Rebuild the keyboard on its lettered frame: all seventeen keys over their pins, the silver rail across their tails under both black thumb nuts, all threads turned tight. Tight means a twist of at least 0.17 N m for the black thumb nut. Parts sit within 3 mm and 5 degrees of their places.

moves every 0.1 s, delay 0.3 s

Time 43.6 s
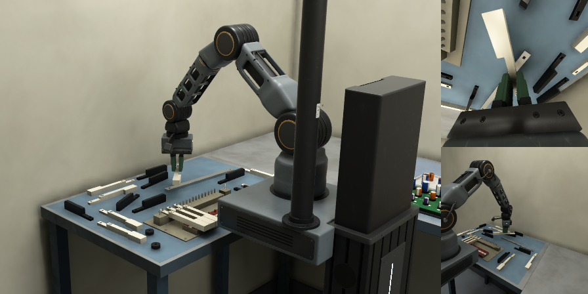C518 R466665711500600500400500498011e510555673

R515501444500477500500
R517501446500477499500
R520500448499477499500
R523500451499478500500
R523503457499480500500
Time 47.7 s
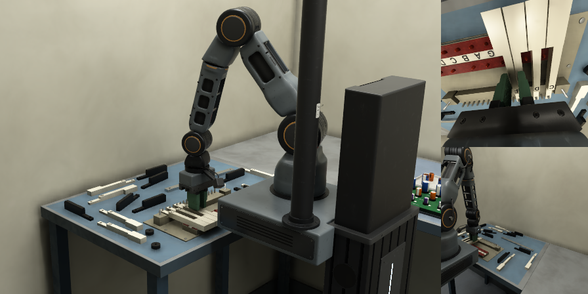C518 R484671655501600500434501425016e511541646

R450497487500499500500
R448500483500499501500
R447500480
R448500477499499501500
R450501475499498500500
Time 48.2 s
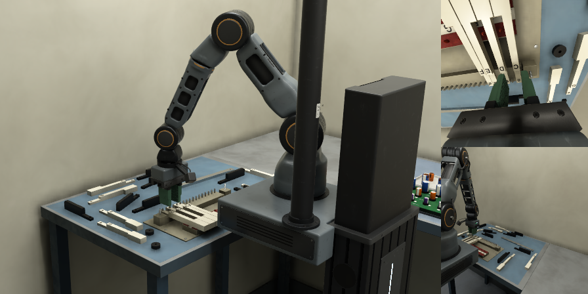C518 R463666650501600501435501424026e507543642

R454507474
R461514475500499501500
R473518482
R484518488
R493511495
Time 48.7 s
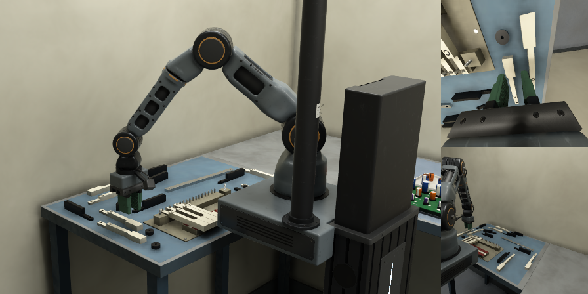C518 R438668637501600500436501423026e495553635

R498504499
hold
hold
R501509500500499500500
R502517499
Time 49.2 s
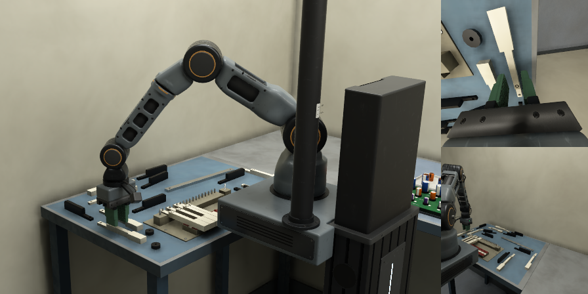C518 R432674632500600500436500423026e489561632

R502517499
R500510500
hold
hold
R500500500500500500474
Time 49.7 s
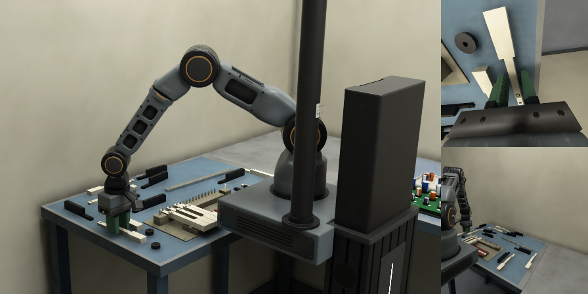C518 R432680632500600500437500422026e487564632

hold
hold
hold
hold
hold
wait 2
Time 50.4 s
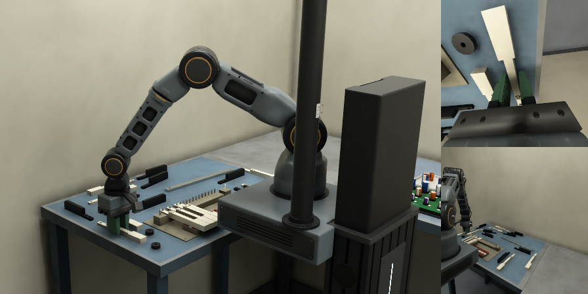C518 R432681632500600500437500422015e486565632

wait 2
R505489505
R512477511
R524465520
R536461528500501500500
R546470533
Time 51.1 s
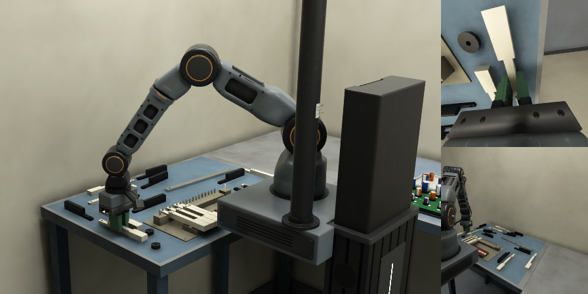C518 R433678633500600500437500422012e487564633

R552485534500501499500
R555496531
R557499527500502499500
R558500523
R558501519501501499500
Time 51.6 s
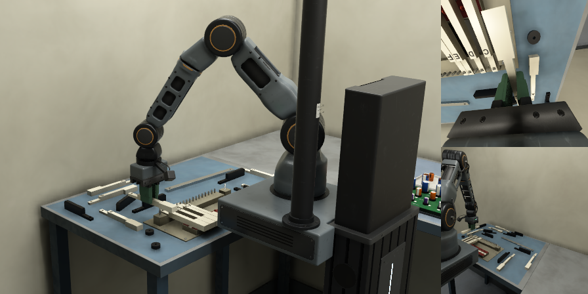C518 R455664649500600500436500423012e502546640

R552506513501501499500
R545511509
R532514505500501500500
R520513503
R509508501
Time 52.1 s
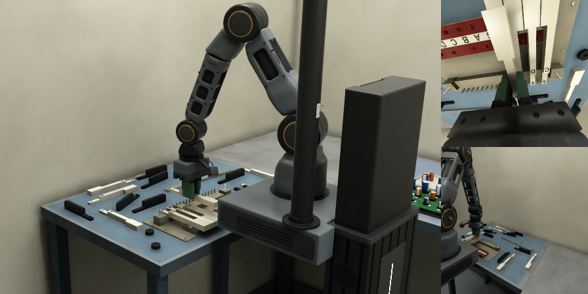C518 R483665659500600500434500425012e515538646

R503503500
hold
hold
hold
R500501500500500499500
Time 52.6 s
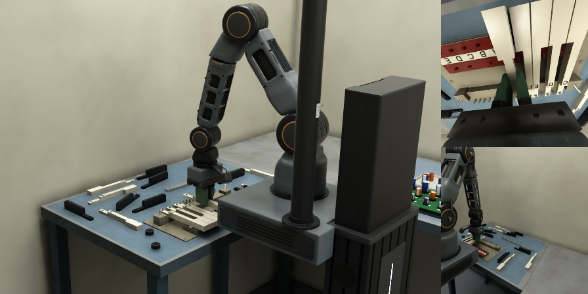C518 R490670660500600500434500425012e515539649

R500502500501500499500
R500504500
R500504500
R500504500
R500504500
R500504500
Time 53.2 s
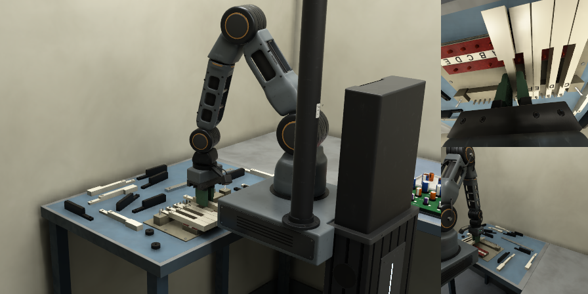C518 R490671660501600501434501425012e514540649

R499504500
R499504500
R500504500
R500504500
R500504500
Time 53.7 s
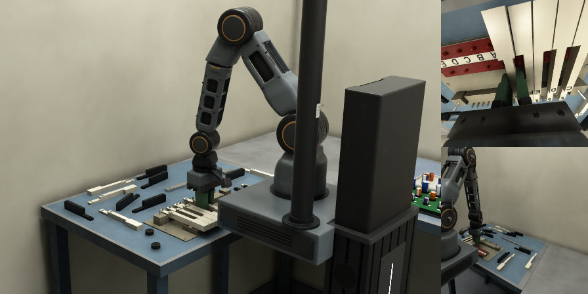C518 R490673660501600501434501425012e512541650

hold
R500501500
hold
hold
R500500500
hold
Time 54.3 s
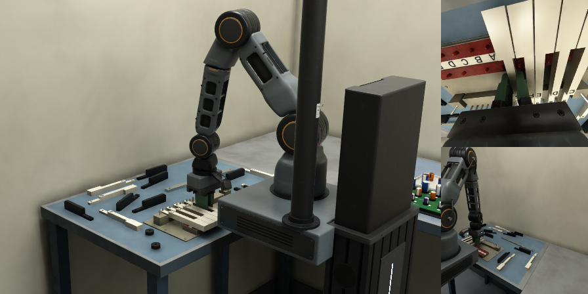C518 R490675660501600501434501425012e510543651

hold
hold
R500500500500500500510
R500500500500500500505
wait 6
R498490500
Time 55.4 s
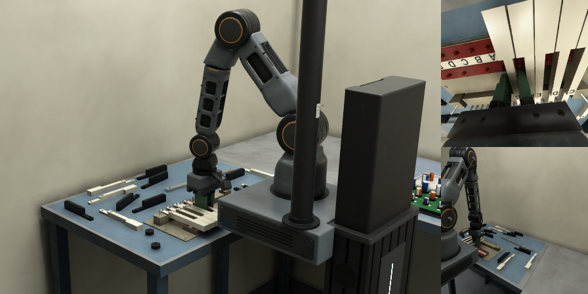C518 R490675660501600501434501425017e510543651

R495480501
R485475502
R473477503500500500509
R457485503
R445494501
R438500499499501500500
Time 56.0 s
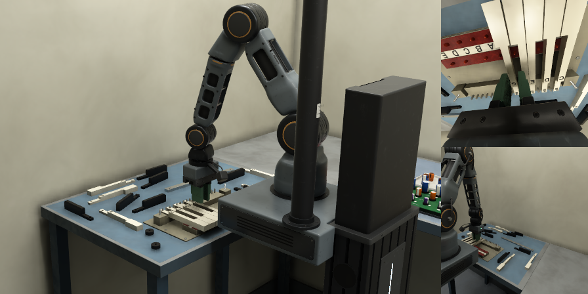C518 R486667661501600501434501425017e515539648

R435501496
R434500493
R435501490500500501500
R440509488
R449519487
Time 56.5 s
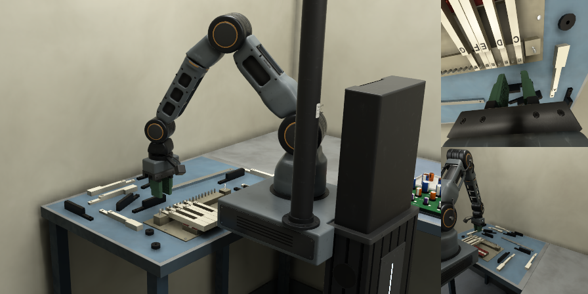C518 R456664660501600500433501426026e506545646

R463524489
R477523493
R490514497
hold
hold
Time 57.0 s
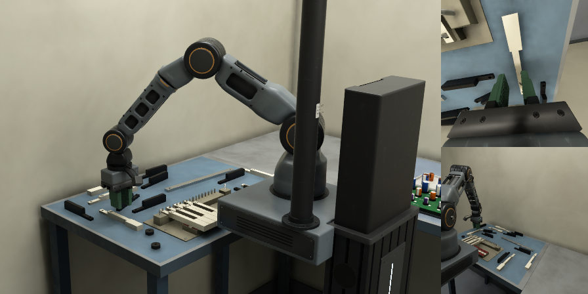C518 R430672653501600501433501426026e490561643

hold
hold
R500509501
R501517500499499501500
R501517500
R500510500500500500500
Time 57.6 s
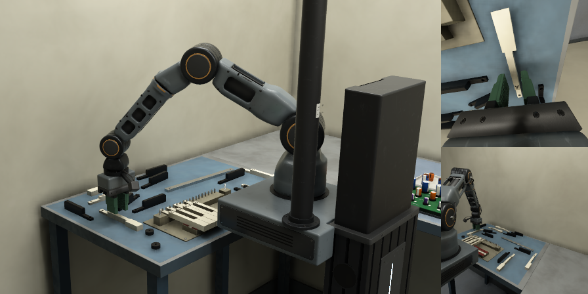C518 R428674653501600501433501426026e488565643

R500504500
R500502500
hold
R500500500500500500474
hold
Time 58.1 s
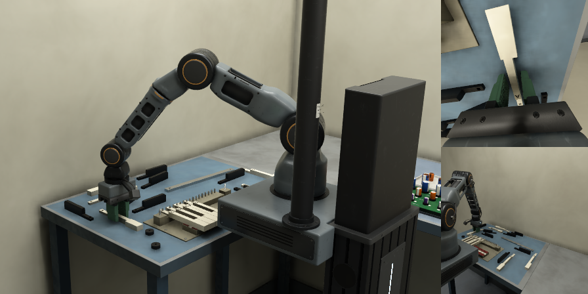C518 R428681653500600500434500425026e485568644

hold
hold
hold
hold
hold
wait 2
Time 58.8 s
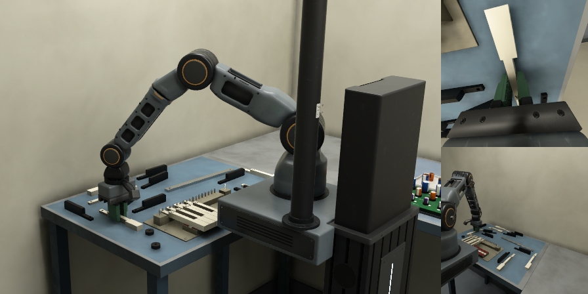C518 R428681653500600500434500425012e485569643

hold
R507486504
R515470507
R529454513
R543449517
R555461520
R562481519
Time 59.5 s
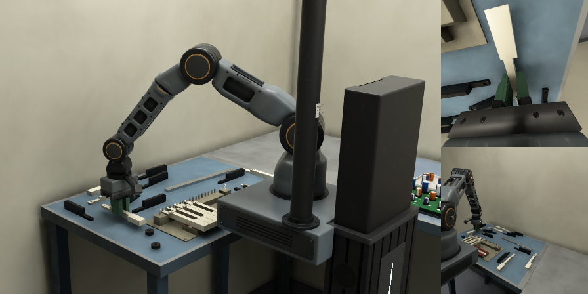C518 R431675654500600500434500425012e489563644

R564494516
R564499512
R565501507
R563503504
R557511501
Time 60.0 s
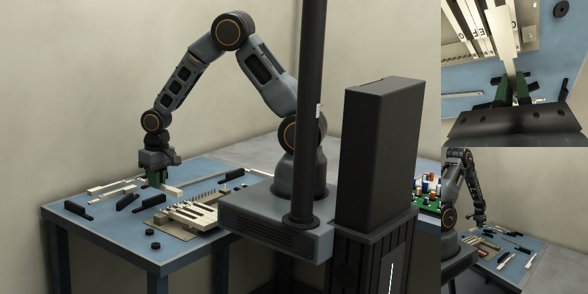C518 R459659664500600500433500425012e509542647

R549520498
R534525497
R521524498
R510516499
hold
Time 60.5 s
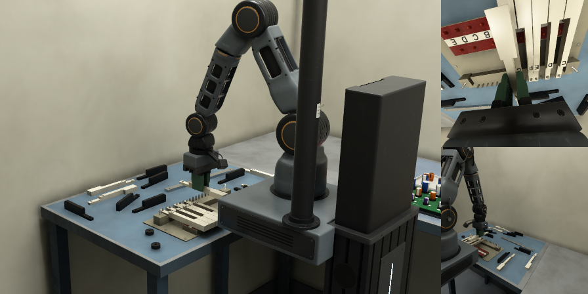C518 R489663666500600500434500425012e521536649

hold
hold
hold
R500501500
R500502500
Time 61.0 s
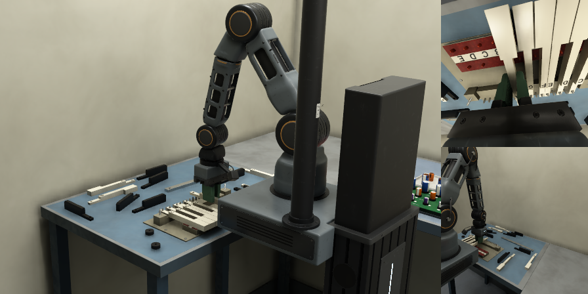C518 R495670665500600500434500425012e517539653

R500503500
R499504500
R499504500501500500500
R500504500
R500504500
R500504500
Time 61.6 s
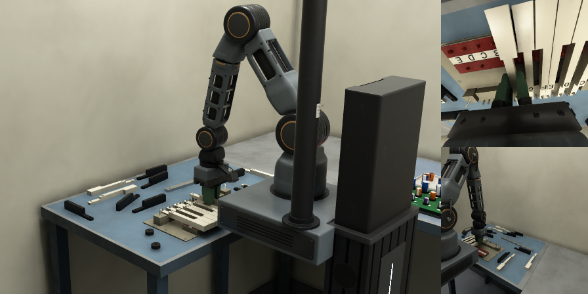C518 R495671665500600500434500425012e516540653

R500504500
R500504500
R500504500
R500504500
hold
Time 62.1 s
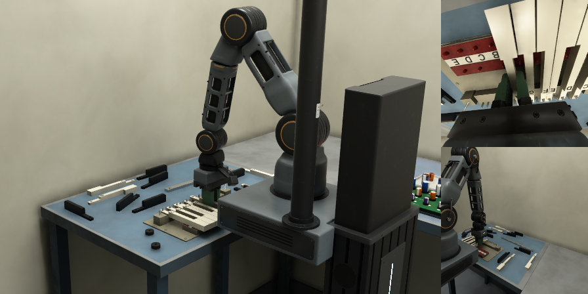C518 R495673665500600501434501425012e514541654

R500501500
hold
hold
R500500500500500500510
R500500500500500500505
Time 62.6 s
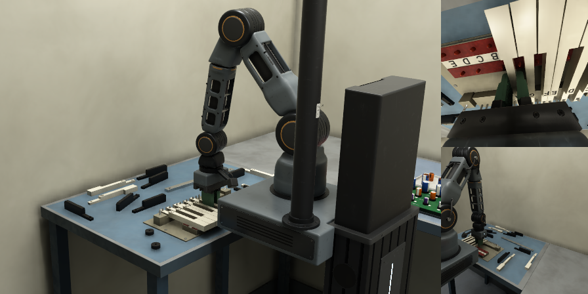C518 R495675665500600500434501425012e513542655

hold
hold
hold
hold
hold
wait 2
